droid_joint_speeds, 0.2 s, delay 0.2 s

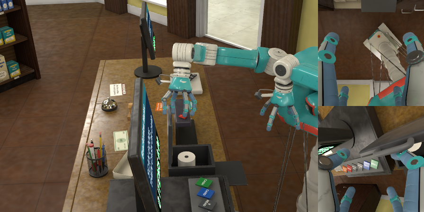R joints 88 63 -54 69 -87 86 53, 615 -326 329, 40 23 -89, -85 46 -26, 92, tips 0 -53 123, 51 0 123, 0 52 124, -52 0 124. L joints 113 19 -71 86 -69 93 2, 348 -69 274, 0 0 -100, 0 -100 0, 126, tips 0 73 123, 73 0 123, 0 -73 123, -73 0 123. Torso joints 472. Camera 1560 536 1116, -60 -61 -51, -70 72 -4

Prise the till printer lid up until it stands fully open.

[0.12, -0.19, -0.10, -0.45, -0.09, 0.08, -0.33, 0.27, 0.000, 0.000, 0.000, 0.006, 0.000, 0.000, 0.000, 0.000, 0.000, 0.000, 0.000, 0.000, 0.00, 0.00, 0.00, 0.00, 0.00, 0.00, 0.00, 0.00, 0.000, 0.000, 0.000, 0.000, 0.000, 0.000, 0.000, 0.000, 0.000, 0.000, 0.000, 0.000, 0.000]
